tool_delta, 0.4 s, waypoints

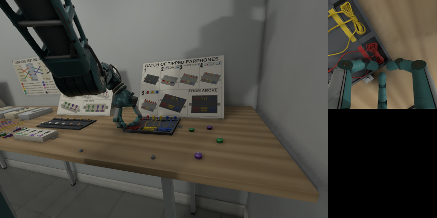R -187 246 576, -6 98 -18, -98 -10 -19, 21, tips 0 -19 137, 16 9 136, -16 9 137. Base. Camera 255, -3 30 95, 100 10 0

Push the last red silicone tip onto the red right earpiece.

R504499501500499500501t500500500i500500501m500500500 B500500499
